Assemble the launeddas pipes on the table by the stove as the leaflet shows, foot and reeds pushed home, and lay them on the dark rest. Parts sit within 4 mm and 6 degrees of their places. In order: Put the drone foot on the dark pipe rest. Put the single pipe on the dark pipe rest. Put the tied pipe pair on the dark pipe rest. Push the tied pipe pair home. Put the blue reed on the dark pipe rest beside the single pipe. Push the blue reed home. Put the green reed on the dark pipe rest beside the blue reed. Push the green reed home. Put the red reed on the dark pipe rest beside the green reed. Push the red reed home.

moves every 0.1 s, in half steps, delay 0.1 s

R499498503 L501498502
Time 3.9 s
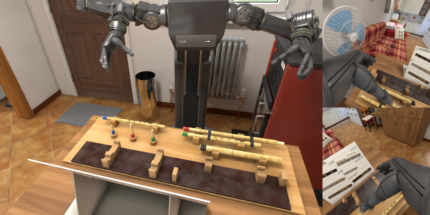C535 R460570424547562437412531464081t513490603i518589604m503590605r489590602l476588586e413536518 L599576408429564470460498591080t513510603i518411604m503411605r489410602l476412586e663579497

R501504502 L499504503
R501518502e500518500 L499518503e500518500
R501538502e500536500 L499538503e500538500
R499554503e500554500 L501554502e500556500
R499562503e500560500 L501562502e498562501
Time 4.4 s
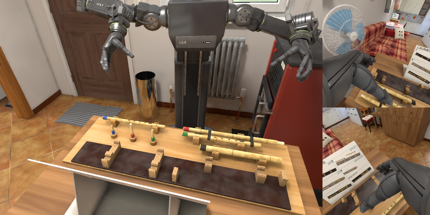C535 R460574424547562437412531464081t513490603i518589604m503590605r489590602l476588586e413540518 L599580408429564470460498591080t513510603i518411604m503411605r489410602l476412586e663584497

R499562503e499560498 L501562502e499562503
R501554502e500554500 L499554503e500556500
R501536502e502542499 L499536503e501542497
Re502524499
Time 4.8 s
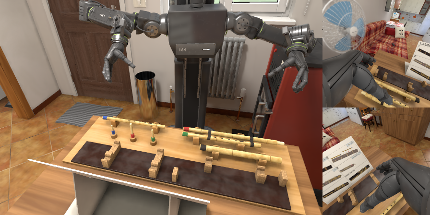C535 R460585424547562437412531464081t513490603i518589604m503590605r489590602l476588586e413549518 L599590408429564470460498591080t513510603i518411604m503411605r489410602l476412586e663593497

hold
hold
R501500502
hold
hold
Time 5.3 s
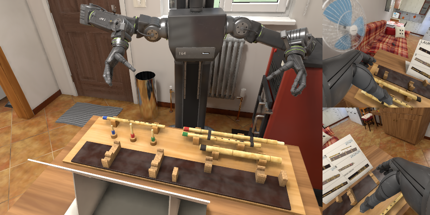C535 R460585424547562437412531464081t513490603i518589604m503590605r489590602l476588586e413551518 L599591408430564470460499591080t513510603i518411604m503411605r489410602l476412586e664594497

B500499498
B500491488
L501500502 B501478470
L494500496500500500500 B500500500
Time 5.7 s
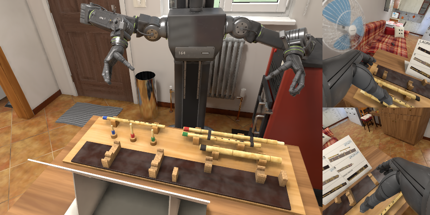C535 R457585426547562437412531465081t513490603i518589604m503590605r489590602l476588586e412551520 L596591408429564471461499592080t513510603i518411604m503411605r489410602l476412586e662594496

hold
hold
hold
hold
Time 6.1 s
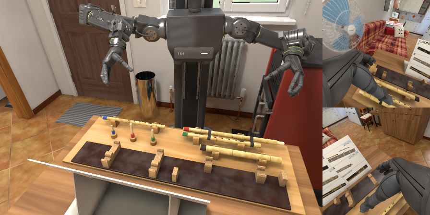C535 R458585425547562437412531465081t513490603i518589604m503590605r489590602l476588586e412551520 L596591407429565471460499592080t513510603i518411604m503411605r489410602l476412586e662594496

hold
hold
hold
L504500503
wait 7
Le506484504
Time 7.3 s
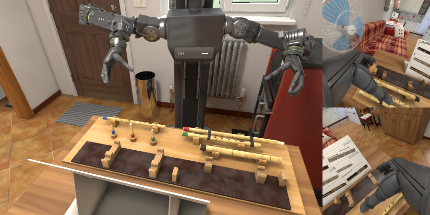C535 R458585425547562437412531465081t513490603i518589604m503590605r489590602l476588586e412551520 L596591407429564471460499592080t513510603i518411604m503411605r489410602l476412586e662594496

Le513462509
Le517446512
hold
hold
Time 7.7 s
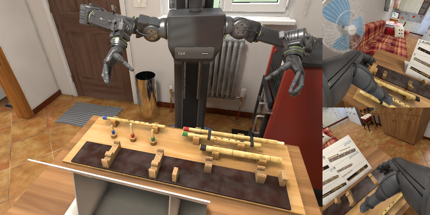C535 R458585425547562437412531465081t513490603i518589604m503590605r489590602l476588586e412551519 L597591408429564470460499592080t513510603i518411604m503411605r489410602l476412586e664588497

hold
hold
B500499499
B501492489
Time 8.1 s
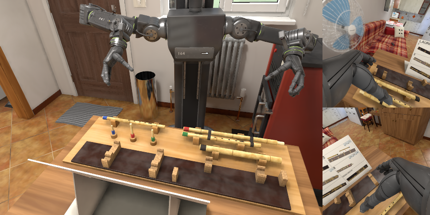C535 R458585425547562437412531465081t513490603i518589604m503590605r489590602l476588586e412551520 L597591407429564471460499592080t513510603i518411604m503411605r489410602l476412586e664587498

B501479471
B500466455
B500460448
B501463451
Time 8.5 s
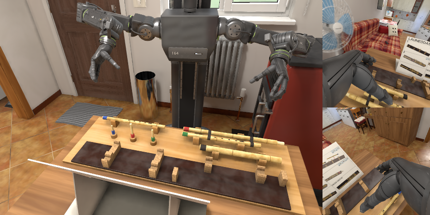C535 R434585435540562432408531475081t513490603i518589604m503590605r489590602l476588586e399552535 L570591403427565479471499596080t513510603i518411604m503411605r489410602l476412586e648587485

B501473464
hold
hold
hold
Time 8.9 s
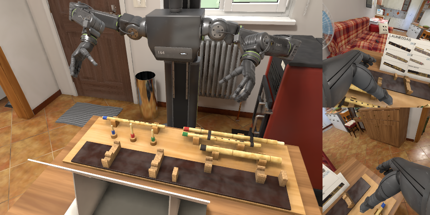C535 R422585443535562430407531480081t513490603i518589604m503590605r489590602l476588586e392550544 L555591402425564483477498597080t513510603i518411604m503411605r489410602l476412586e637587479

hold
hold
hold
hold
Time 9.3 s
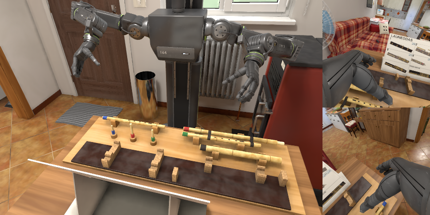C535 R422585443535562430407531481081t513490603i518589604m503590605r489590602l476588586e392551544 L555591402425565483477499597080t513510603i518411604m503411605r489410602l476412586e637587479

hold
hold
hold
L499498503
